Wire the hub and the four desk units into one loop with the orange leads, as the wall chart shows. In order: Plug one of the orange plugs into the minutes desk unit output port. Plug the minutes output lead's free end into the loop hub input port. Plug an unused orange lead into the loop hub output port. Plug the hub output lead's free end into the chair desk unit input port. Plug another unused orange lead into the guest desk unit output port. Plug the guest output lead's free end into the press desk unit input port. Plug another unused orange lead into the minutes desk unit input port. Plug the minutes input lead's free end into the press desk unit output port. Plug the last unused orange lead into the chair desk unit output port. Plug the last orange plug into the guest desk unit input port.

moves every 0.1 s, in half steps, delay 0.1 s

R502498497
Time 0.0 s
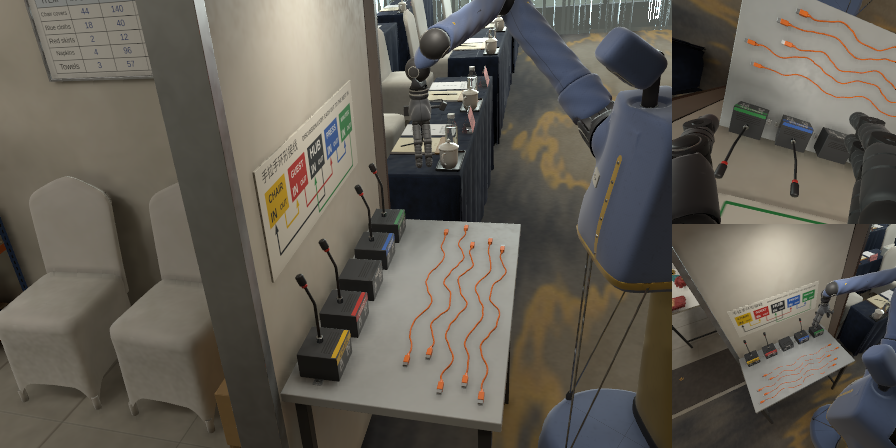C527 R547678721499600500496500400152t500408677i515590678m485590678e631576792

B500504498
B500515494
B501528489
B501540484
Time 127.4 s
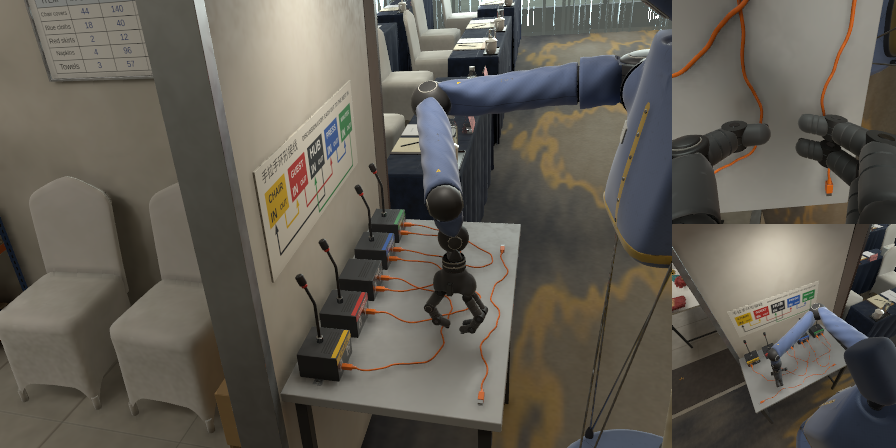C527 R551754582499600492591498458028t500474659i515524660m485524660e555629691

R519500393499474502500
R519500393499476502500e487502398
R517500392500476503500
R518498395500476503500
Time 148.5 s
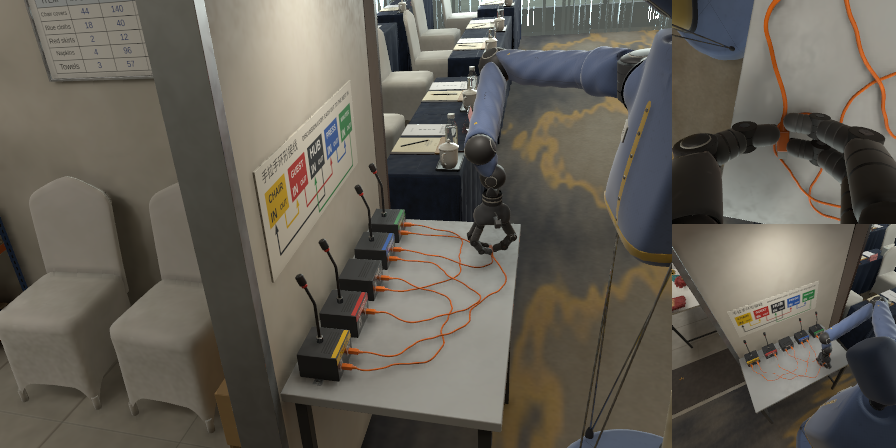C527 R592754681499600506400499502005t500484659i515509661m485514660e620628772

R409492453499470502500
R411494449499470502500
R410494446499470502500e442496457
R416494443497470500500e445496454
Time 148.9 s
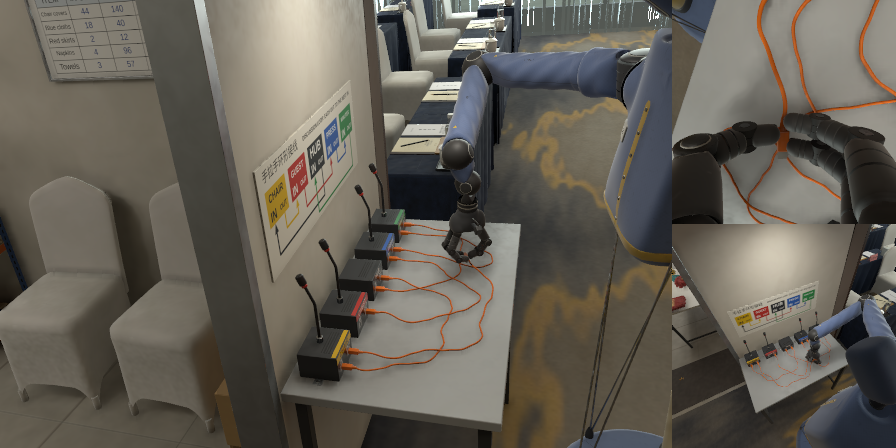C527 R571753671498600505402499479005t500484659i515509661m485514660e604627762

R417494437496468502500e445496449
R422496430498468503500
R424498427498468503500
R429500423497468500500
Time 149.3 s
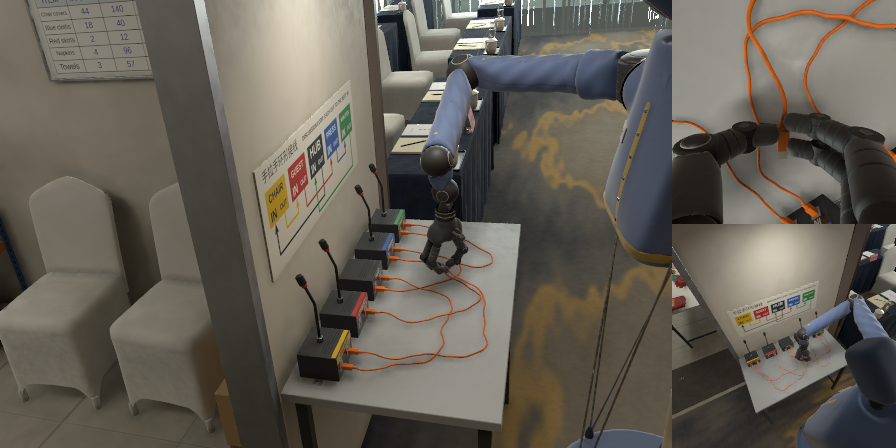C527 R552752657497600503410498456005t500484659i515509661m485514660e590625750

R435500419497468500500e446500435
R440500416498468503500e446500427
R445500412498468503500e450506428
R446502410497468500500e451504424
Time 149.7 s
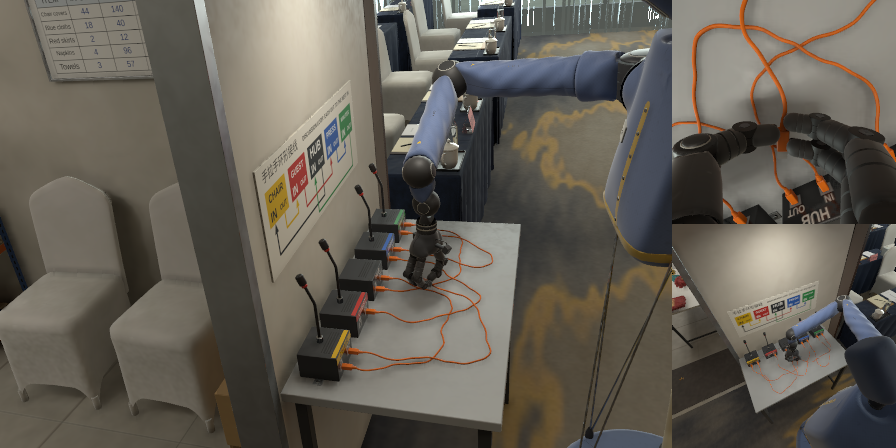C527 R537753640496600500424498435005t500484659i515509661m485514660e576626734

R446502410497468500500
R444500409497468500500
R446502410497468500500
R446504413499468502500e462504415
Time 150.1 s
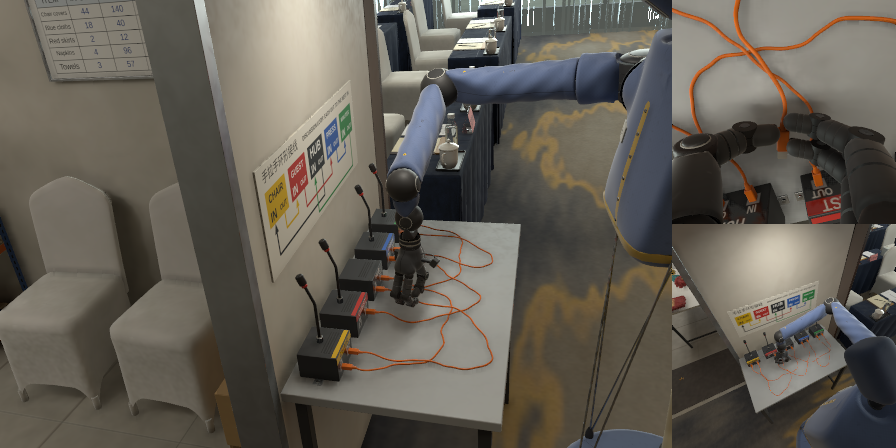C527 R523754620498600498443497418005t500484659i515509661m485514660e565626716

R447508419499470502500e467502418
R444520444497474500500e475510431
R443532470497480500500
R448530490499486502500
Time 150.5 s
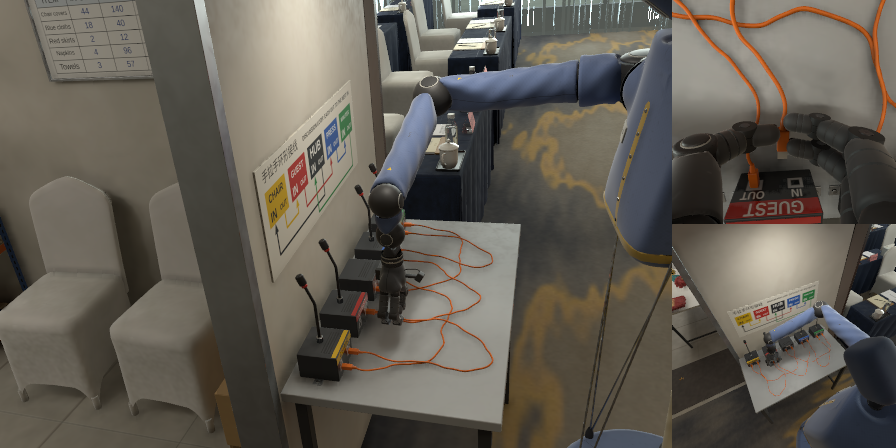C527 R510758606499600497462497408005t500484659i515509661m485514660e557627698

R456524500499492502500
R464510506499496502500
R473500508
R486496502
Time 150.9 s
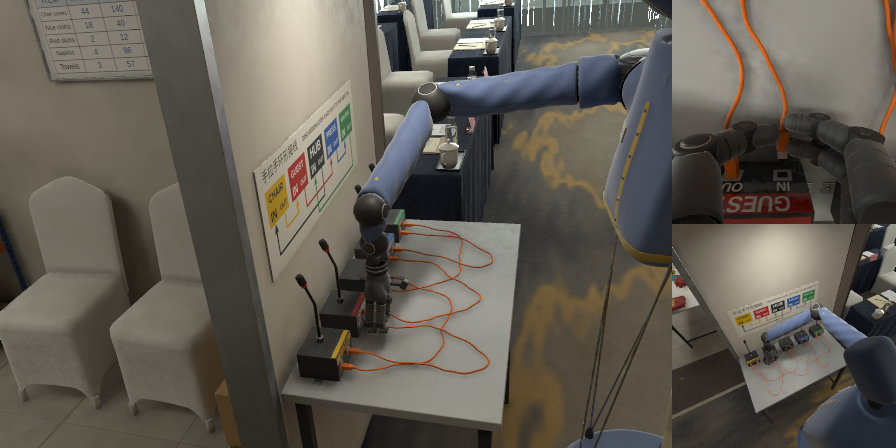C527 R501762607500600496468496406005t500484659i515509661m485514660e555630692

R497498498
hold
hold
R492498501
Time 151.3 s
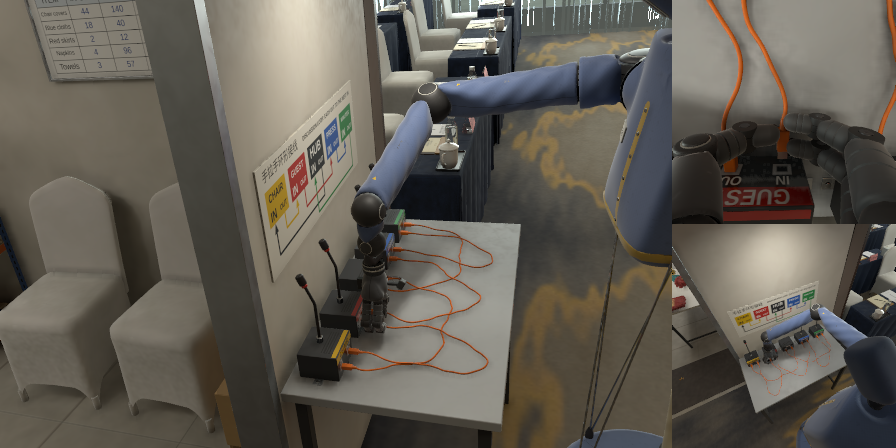C527 R499762607499600496468496406005t500484659i515509661m485514660e555630691

R482498505
R483498503
R486498502
R486496502
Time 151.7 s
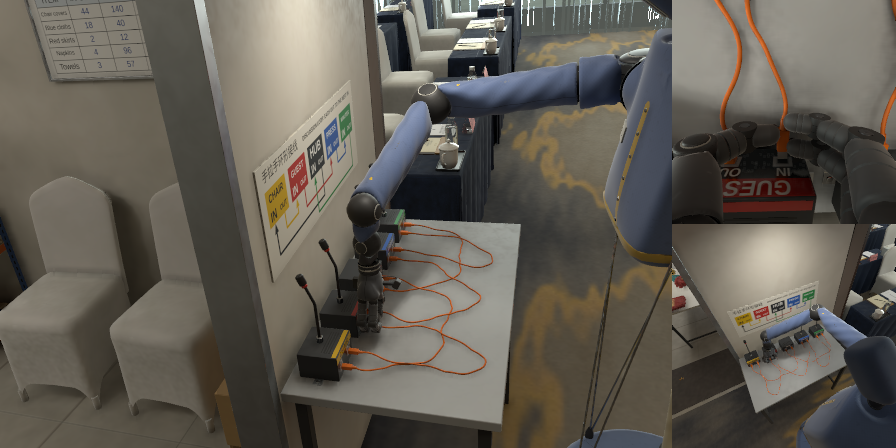C527 R496763608499600496467496406005t500484659i515509661m485514660e555630691

R489496502
hold
hold
R490498503500492503500
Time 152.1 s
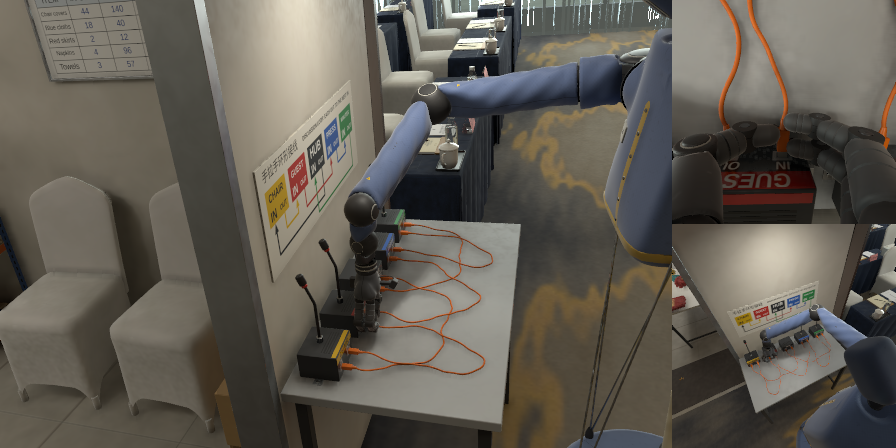C527 R494762608499600496468496406005t500484659i515509661m485514659e555631690

R484498506499486502500e494494488
R484498506500490500500
R482496505
R486498502
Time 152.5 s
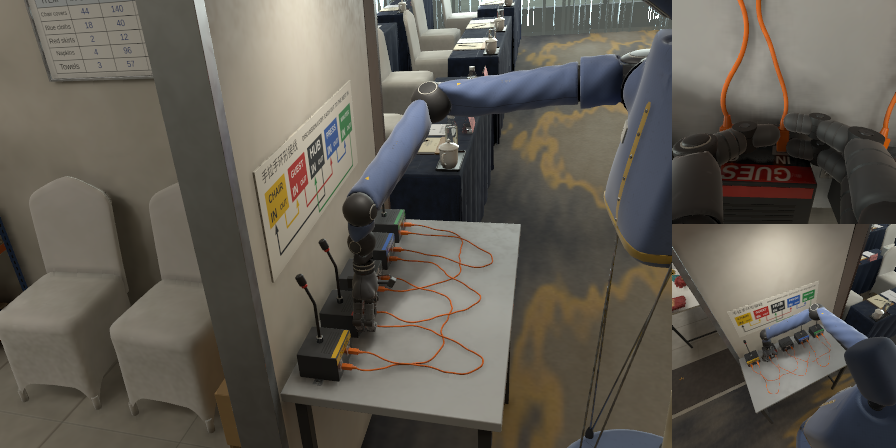C527 R492762609499600496474495403005t500484659i515509661m485514659e554629689

hold
R493498500
R497498500
R500498500
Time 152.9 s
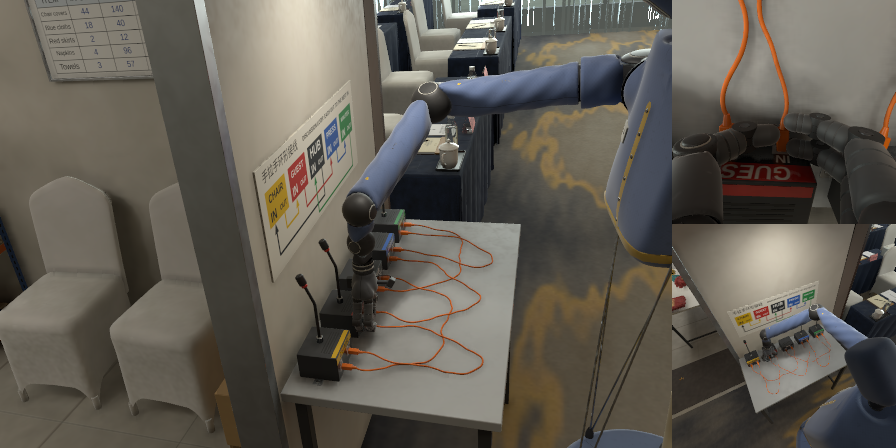C527 R492763609499600496474495404005t500484659i515509661m485514659e554629689

R503498500
R504496498
hold
hold
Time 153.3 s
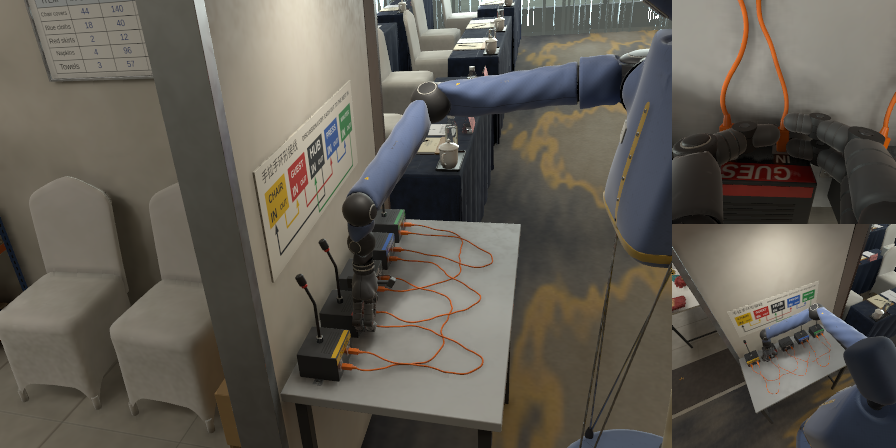C527 R492762609499600496474495404005t500484659i515509661m485514659e554629689

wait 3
Rt500518489i500483490m500486493
hold
hold
R505498496t500516490i500485491m500487494
Rt500509494i500494494m500494496
Rt500500499i500505498m500501500
Rt500497500i500508499m500504500
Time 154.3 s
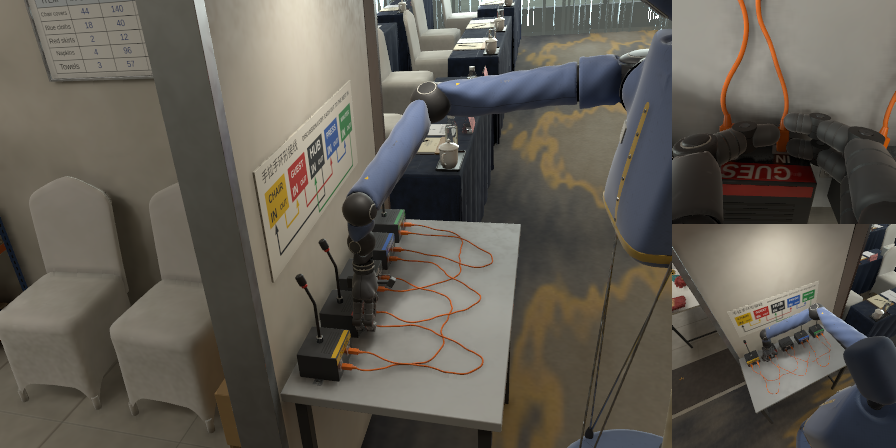C527 R492762609499600496474495404005t500484659i515510661m485514660e554629689

Ri500509499
Rt500497500i500506500m500503500
Rt500499500i500502500m500501500
hold
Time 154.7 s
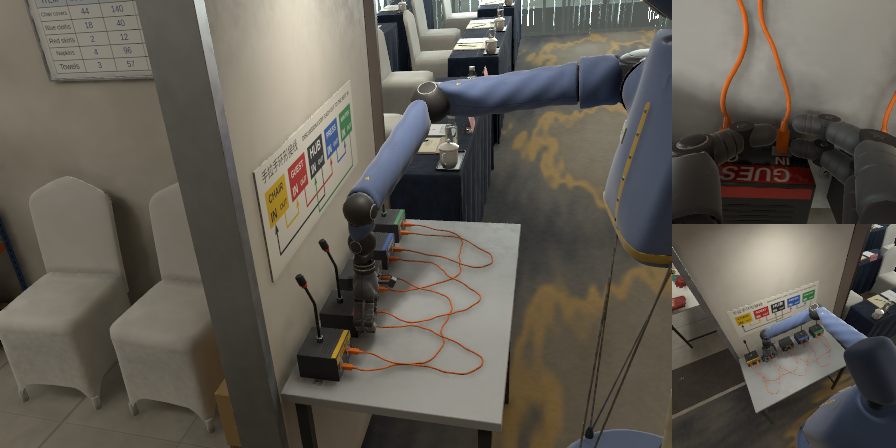C527 R493762609499600496474495403015t500481659i515518660m485518660e555629689

R504488498t500493500i500506500m500506500
R510470497
R522456493t500493500i500507500m500507500
R538452488t500489501i500511500m500511500
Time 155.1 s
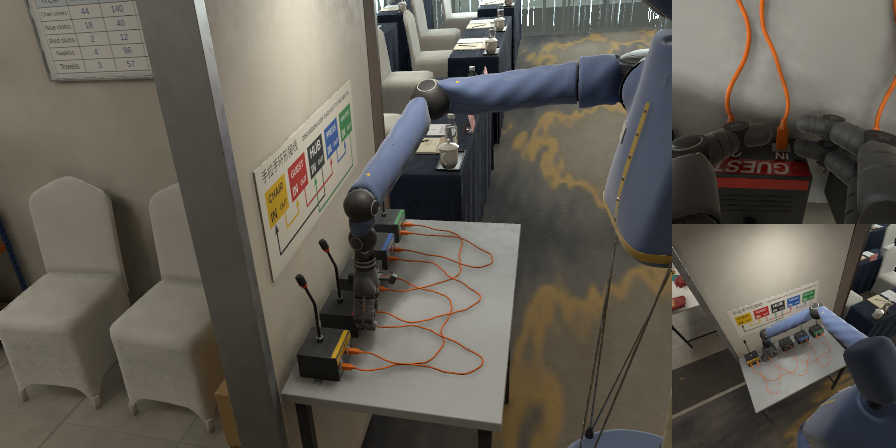C527 R494758609499600496474495404026t500475659i515523660m485523660e555627690

R553446484503502500500e502468511
R568438480504502498500t500494501e500460507
R576436475504502498500t500498499
R578434477504504498500t500500499
